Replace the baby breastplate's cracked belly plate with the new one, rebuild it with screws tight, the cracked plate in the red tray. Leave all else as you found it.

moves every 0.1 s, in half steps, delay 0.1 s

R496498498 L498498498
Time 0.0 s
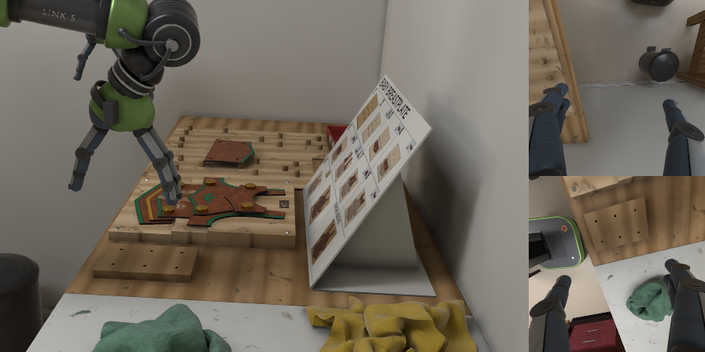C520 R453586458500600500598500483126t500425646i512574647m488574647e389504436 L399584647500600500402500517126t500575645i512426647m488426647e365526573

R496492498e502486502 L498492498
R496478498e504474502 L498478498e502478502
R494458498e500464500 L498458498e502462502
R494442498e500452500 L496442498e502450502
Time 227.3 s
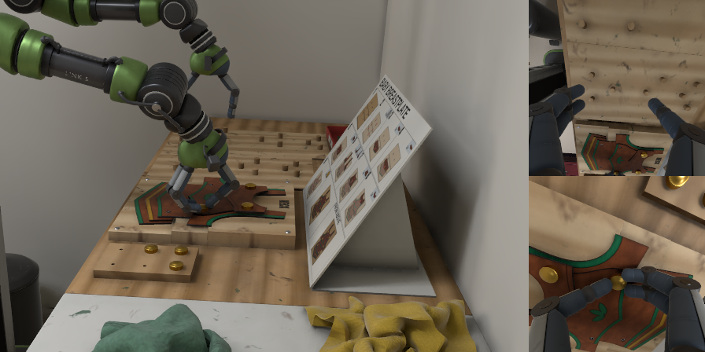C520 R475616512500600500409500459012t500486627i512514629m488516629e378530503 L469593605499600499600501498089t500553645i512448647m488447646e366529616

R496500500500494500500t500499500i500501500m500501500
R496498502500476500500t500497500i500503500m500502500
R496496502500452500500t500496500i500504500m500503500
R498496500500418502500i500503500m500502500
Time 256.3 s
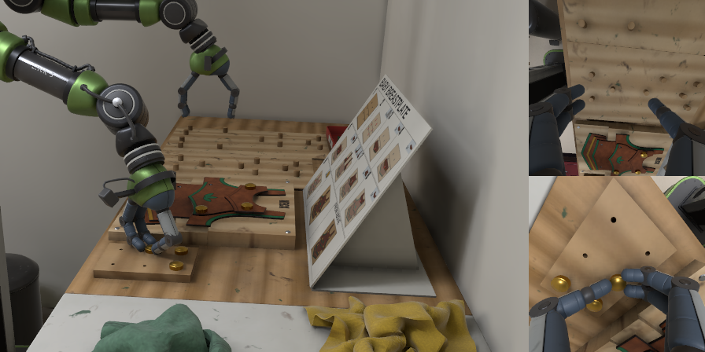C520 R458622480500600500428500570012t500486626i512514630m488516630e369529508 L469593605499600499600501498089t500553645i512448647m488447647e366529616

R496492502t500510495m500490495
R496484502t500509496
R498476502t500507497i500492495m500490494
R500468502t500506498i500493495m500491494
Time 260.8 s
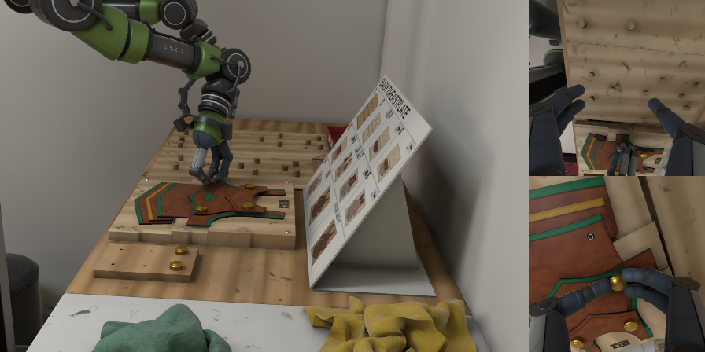C520 R475616547501600500566499575013t500485628i512514630m488516630e418525520 L469593605499600499600501498089t500553645i512448647m488447646e366529616

R498498502502646502500
R498498502502648502500
R498498502502648502500t500505498i500495497m500493496
R498498502502648502500
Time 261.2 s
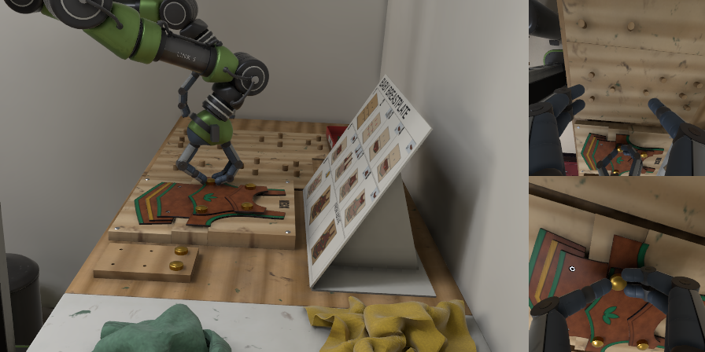C520 R475616547501600499599499512013t500485627i512514630m488516630e420525517 L469593605499600499600501498089t500553645i512448647m488447646e366529616

R498498502502648502500
R500498502502646500500
R500498502502646500500i500496498
R500500500502646500500
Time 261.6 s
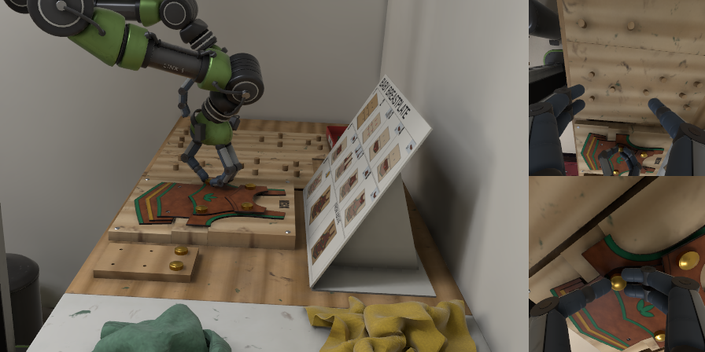C520 R476616548500600499575499433013t500485628i512514630m488516630e411528510 L469593605499600499600501498089t500553645i512448647m488447646e366529616

R500500500502646500500
R500500500502646500500t500504498
R500500500500644500500
R500500500500636498500
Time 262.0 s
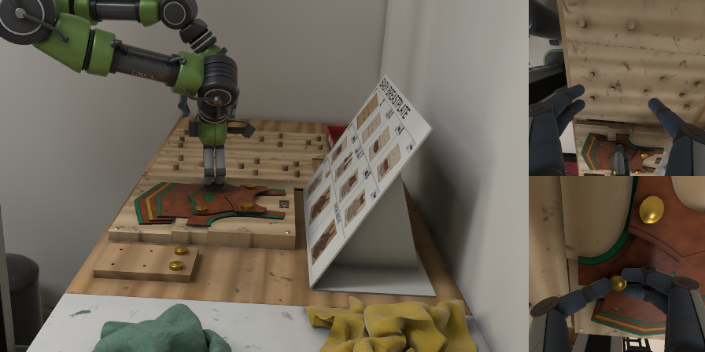C520 R476616548499600500500500400013t500485628i512514630m488516630e397531506 L469593605499600499600501498089t500553645i512448647m488447647e366529616

R498500500500626498500
R498500500502604496500
R498500500502566498500
R500500502502532498500
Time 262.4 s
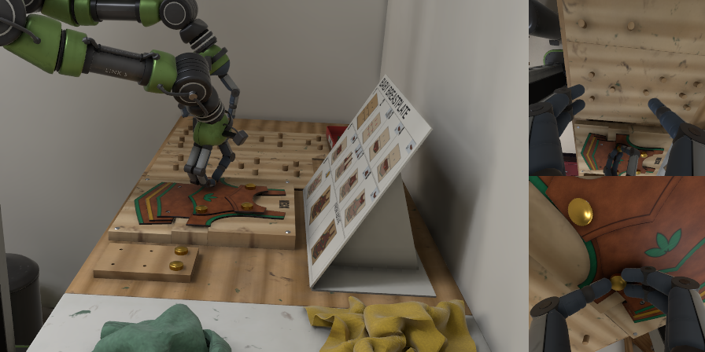C520 R476616547500600500436500423013t500485628i512514630m488516630e389531503 L469593605499600499600501498089t500553645i512448647m488447646e366530616

hold
hold
Rt500505498
R498500500t500504498m500494496
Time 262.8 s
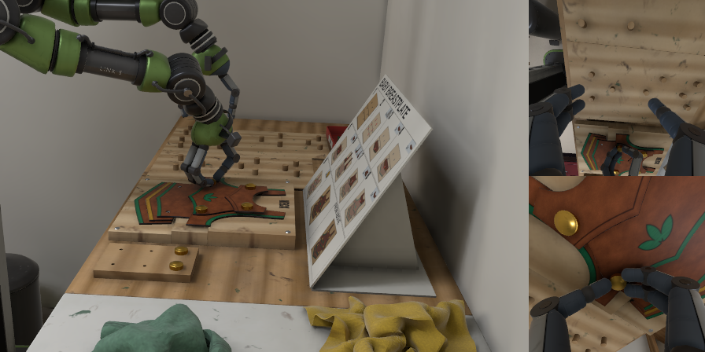C520 R476616547500600501429501429013t500485628i512514630m488516630e389531503 L469593605499600499600501498089t500553645i512448647m488447646e366529616

Rt500502499i500498499m500497498
R498498500498496500500t500499500i500501500m500501500
R496496500498482500500t500498500i500502500m500502500
R496494500498462500500t500497500i500503500m500503500
R496494500498428500500t500497500i500503500m500503500
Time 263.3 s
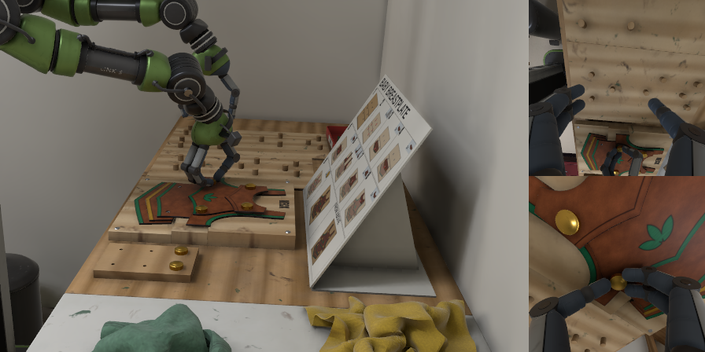C520 R476616548500600500433500426016t500483628i512516630m488517630e389531503 L469593605499600499600501498089t500553645i512448647m488447647e366530616

R498496500500396500500i500503500m500502500
R498496500502372500500t500498501
R498498502502360500500t500498501i500502500
R498496502502354500500
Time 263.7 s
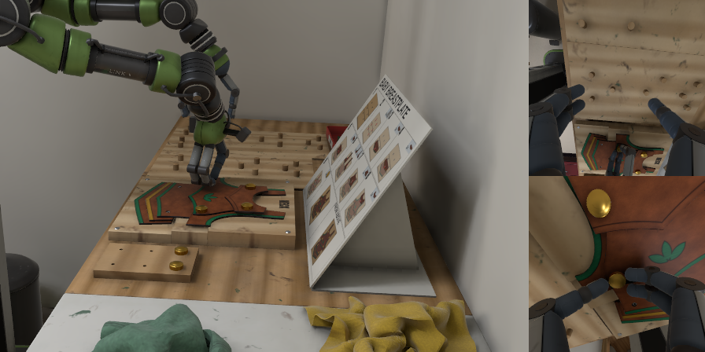C520 R476616547500600499485499401021t500481628i512519630m488519630e397531506 L469593605499600499600501498089t500553645i512448647m488447646e366529616

R498498500500354502500i500501501
R498498498500354502500
R496498498500354502500
R496498498500354502500
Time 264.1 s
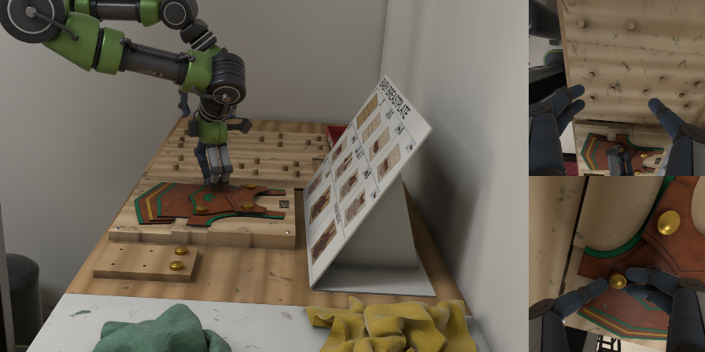C520 R476616548501600500563499423023t500479629i512520631m488519630e411529510 L469593605499600499600501498089t500553645i512448647m488447646e366529616

R496496498498354502500
R498498498498354502500
R498498498498354500500
R498498498498354500500
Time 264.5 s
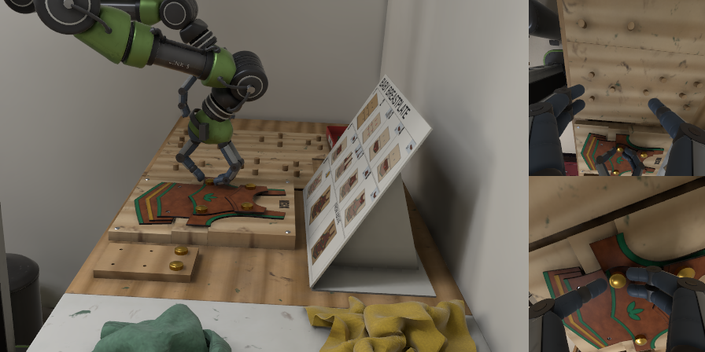C520 R476616547501600500600499496023t500479629i512520631m488519630e420525516 L469593605499600499600501498089t500553645i512448647m488447646e366529616

R498498498498354500500
R498496500498354502500
R498498498498354502500
R498498498498354500500
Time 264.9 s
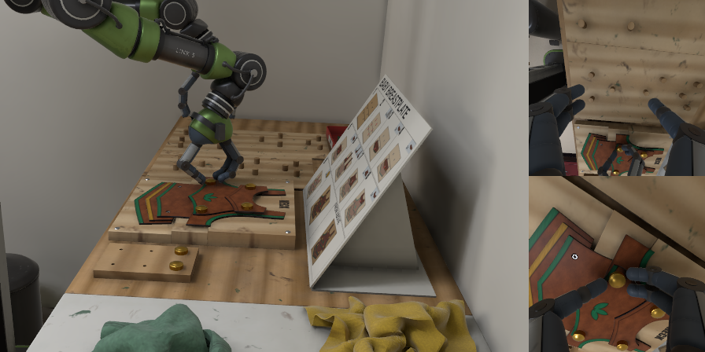C520 R476615547500600500562500579023t500479629i512520631m488519630e418525520 L469593605499600499600501498089t500553645i512448647m488447646e366529616

R500498498500354500500
R500498498500354500500
R500498498500354500500
R498498498498354498500
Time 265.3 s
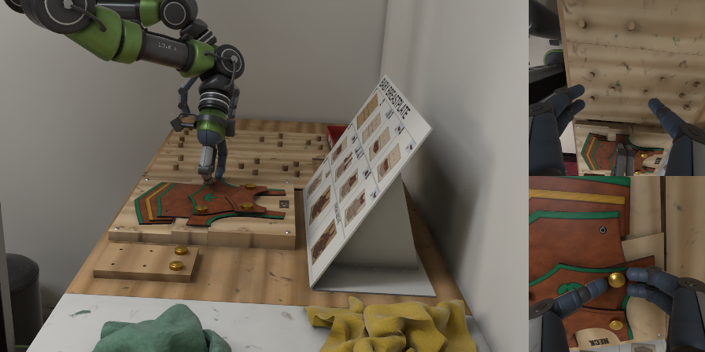C520 R476615547499600501493499600023t500479629i512520631m488519630e408528517 L469593605499600499600501498089t500553645i512448647m488447646e366529616

R498498498500354498500
R498498498500354498500
R498500500500354498500
R498502500500362498500
